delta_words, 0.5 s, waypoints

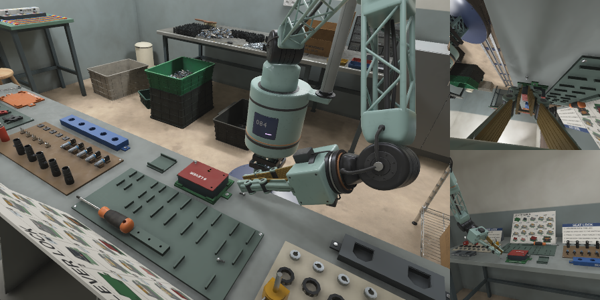R 88 482 562, -66 57 49, -58 2 -81, 17. Base. Camera 1386, 3 56 83, 100 -5 0

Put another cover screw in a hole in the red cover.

R right 1 down 29 near 1 tipaway 2 ccw 2 tipleft 5
